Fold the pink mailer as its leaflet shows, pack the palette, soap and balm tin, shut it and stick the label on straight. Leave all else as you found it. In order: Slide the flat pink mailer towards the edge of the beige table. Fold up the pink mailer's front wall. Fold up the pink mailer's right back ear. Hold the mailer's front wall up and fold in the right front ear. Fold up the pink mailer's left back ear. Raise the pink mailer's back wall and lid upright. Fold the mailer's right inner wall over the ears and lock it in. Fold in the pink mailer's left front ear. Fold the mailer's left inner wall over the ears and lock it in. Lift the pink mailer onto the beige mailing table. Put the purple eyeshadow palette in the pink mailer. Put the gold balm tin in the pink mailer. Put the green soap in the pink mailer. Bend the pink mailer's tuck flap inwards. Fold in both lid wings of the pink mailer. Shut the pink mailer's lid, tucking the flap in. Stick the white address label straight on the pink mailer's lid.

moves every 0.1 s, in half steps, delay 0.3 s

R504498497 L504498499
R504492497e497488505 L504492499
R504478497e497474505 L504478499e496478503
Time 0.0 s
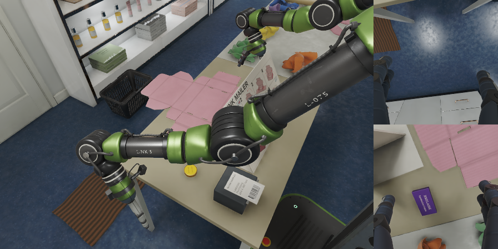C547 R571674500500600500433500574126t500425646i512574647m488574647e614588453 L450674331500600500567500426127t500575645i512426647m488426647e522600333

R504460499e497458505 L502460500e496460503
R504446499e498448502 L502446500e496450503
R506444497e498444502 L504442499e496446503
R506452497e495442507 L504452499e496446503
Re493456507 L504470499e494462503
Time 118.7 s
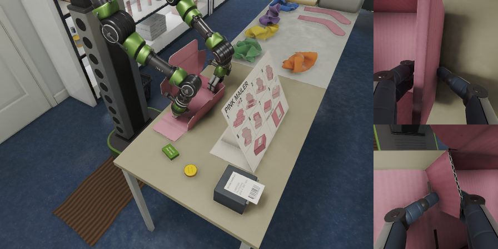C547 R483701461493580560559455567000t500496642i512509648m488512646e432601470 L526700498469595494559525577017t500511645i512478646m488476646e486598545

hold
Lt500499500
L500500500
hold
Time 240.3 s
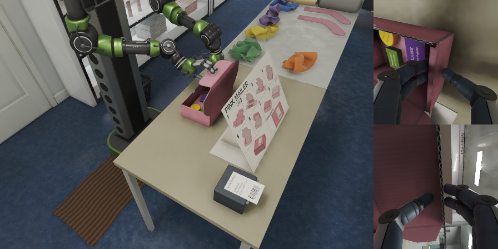C547 R521655467585496447497400502021t500484644i512522646m488523646e391617484 L525689499492589455547543577024t500521644i512481646m488480647e464617572

R489478508508500513500i500498501m500495501 L550426521485546482500
R478476514508500513500i500494501m500493501 L568430522480564473500
R467474523510500515500i500493500m500495500 L577430525479574467500
R450470532511500517500 L576428523480576463500
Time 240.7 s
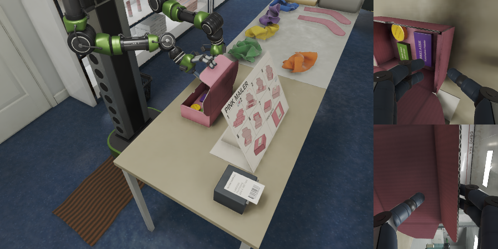C547 R519652468585505448505400497042t500473645i512533646m488532646e389617483 L528678500492588454553543573036t500527645i512474647m488474647e462617574

R440466533509498519500 L574426521481574458500
R437460510493480521500 L569426512483572454500
R442456479476458526500 L563428500484570450500
R452454451462442528500 L556434485486568448500
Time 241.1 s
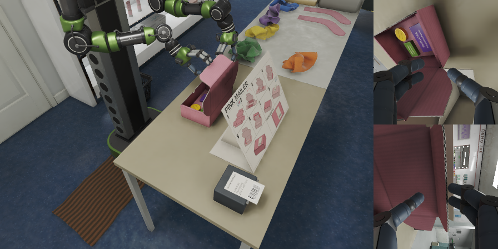C547 R512648472584518449515402491037t500473645i512527646m488526647e383616482 L543664504486584447588535533036t500527645i512474647m488474647e463617575

R460456439458434529500 L551444474488560449500
R468458434456434527500 L535464476492540463500
R473462431453434525500 L520482487495520479500
R481468428451434524500
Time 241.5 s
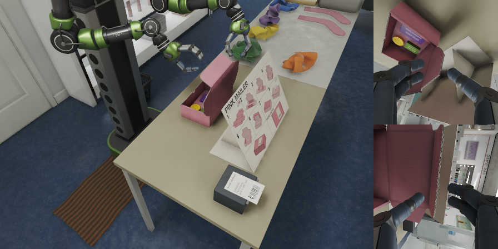C547 R504640467592525470530406514036t500473645i512526646m488526647e372613484 L553653503489583445599508492036t500527645i512474647m488474647e466617574

R487472427451432522500
R493482426451432522500 L496500503500500500500
R497492426448434520500
R501502425448434518500
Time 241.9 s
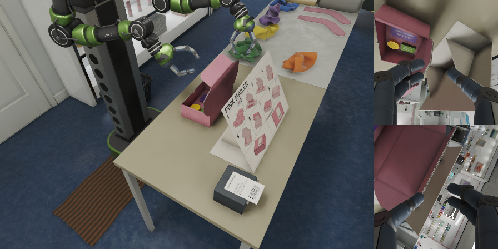C547 R501635457594533495531417546036t500473645i512526646m488526647e371613492 L556650501491583444599499483036t500527645i512474647m488474647e467617574

R505512424448434516500 L498498500
R507520428448434516500
R510526432446436514500
R511532438446436514500
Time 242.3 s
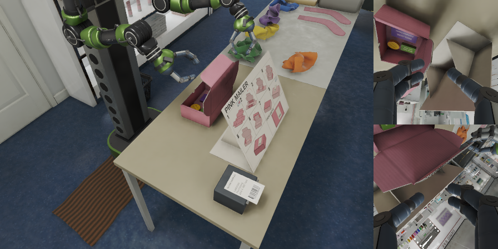C547 R500634445587546520515438577036t500473645i512526646m488526647e383615495 L556651501491583444599499483036t500527645i512474647m488474647e467617574

R513538441445436513500
R513542443445436513500
R514544445443436513500
R512544448443436513500
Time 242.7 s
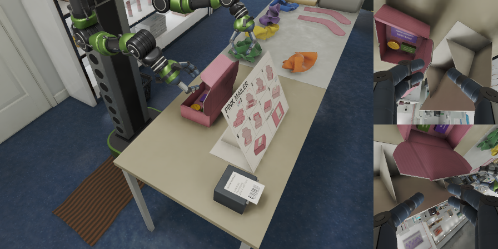C547 R502639434572561534486464592036t500473645i512526646m488526647e395617488 L556650501491583444599499483036t500527645i512474647m488474647e467617574

R513542451447440512500
R507528467463458508500
hold
R497502496492492501500
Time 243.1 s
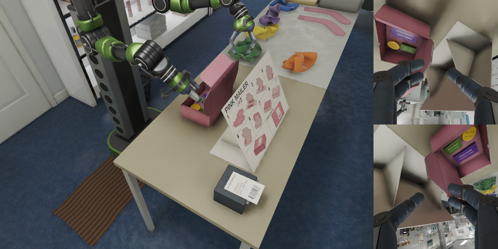C547 R504647424553577536453492588036t500473645i512526646m488526647e404617480 L556650501491583444599499483036t500527645i512474647m488474647e467617574

R498500500
hold
hold
R502512512497502496500t500503500i500496500m500496500 L491512493497500496500t500496500i500504500m500504500
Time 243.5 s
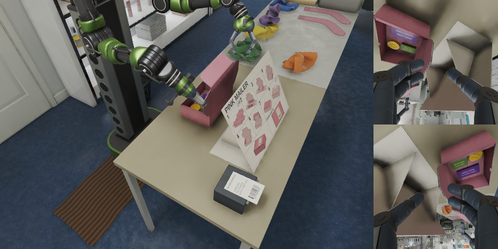C547 R505650421546583533441501581036t500473645i512526646m488526647e408617477 L556650501491583444599499483036t500527645i512474647m488474647e467617574

R505524521497502492500t500504500m500495500 L484524488495500493500t500495500i500505500m500505500
R509534529495502493500i500496500m500495500 L477536483495502493500i500505500m500505500
R511536529495500493500t500501500i500499500m500499500 L479536481t500497499i500503499m500503499
R512538526t500507498i500494498m500494498 L481538479497500496500t500488496i500509497m500509497
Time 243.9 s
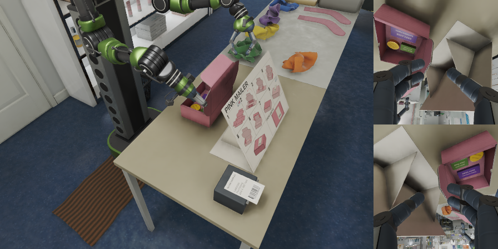C547 R505651421546583532441502581033t500474645i512525646m488525646e408617477 L555651500492582444599498483033t500525645i512476647m488475647e467617574

R516540524t500502500i500498500m500498500 L484538476t500497499i500503499m500503499
R516538524t500508498i500494499m500493499 L486540476t500491497i500507498m500507498
R514536522t500499501i500500501m500501501 L486536476t500505503i500496502m500497502
R509524517t500506499i500495499m500495499 L490526485i500496502
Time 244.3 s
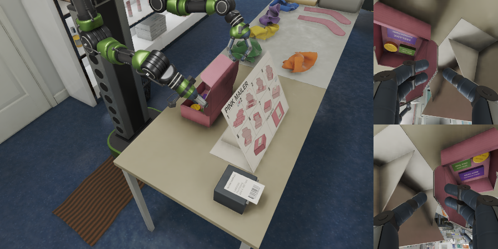C547 R508659427549582530441506581022t500480644i512520645m488519646e405617480 L552659496495581442598495483016t500516643i512484645m488483645e463617576

Rt500497502i500502501m500503501
Rt500497501
Lt500501500
R498500500
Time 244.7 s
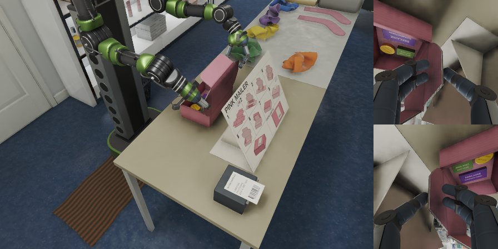C547 R510664429549582530441506581017t500483644i512517646m488516646e404617481 L550664493495581442598494483021t500519645i512481646m488481646e463617575

Rt500504500i500496500m500496500 Lt500495500i500504500m500504500
R498500500502500502500m500495500 L498498500500500502500t500494500i500505500m500505500
R498498502t500504500i500495500m500495500 Lt500494500i500505500m500505500
Rt500504500i500495500m500495500 L496498501502500502500t500494500i500505500m500505500
R498498502500500502500t500504500i500495500m500495500 L496498503502500502500t500494500i500505500m500505500
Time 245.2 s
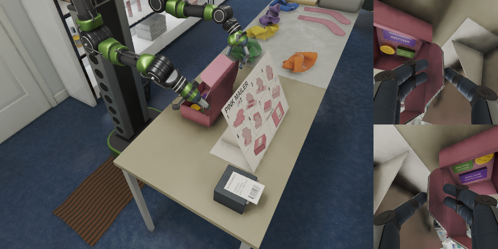C547 R510664429549582530441506581020t500481645i512518647m488518647e404617481 L550664493495581442598494483020t500519646i512482647m488482647e463617575

R496498503501500504500t500504500i500495500m500495500 L496498503503500504500t500494500i500505500m500505500
R496498503503500504500t500504500i500495500m500495500 Lt500494500i500505500m500505500
R496498503503500504500t500505500i500495500m500495500 L496498503503500504500t500500499i500505500m500501500
Rt500499500i500495500m500499500 Li500506500
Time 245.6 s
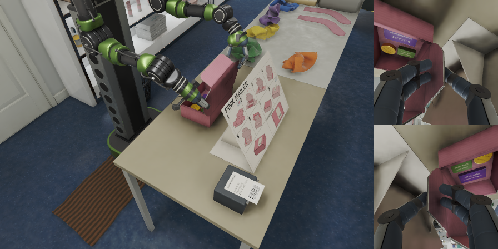C547 R510664430549582531441505581011t500485645i512513647m488513647e405617481 L550664493494582443599496483009t500512646i512487647m488487647e463617575

R498498502503500504500t500501500i500498500m500498499 L496498501503500504500t500492496i500504498m500507497
R497498505503502504500t500513494i500492496m500489495 L494500501501498504500t500478490i500512493m500515493
R493500509507514505500t500525487i500484491m500480490 L488500502501486508500t500469482i500519488m500524488
R488502516511528506500t500531480i500478487m500473485 L481500505500472512500t500469480i500522487m500527486
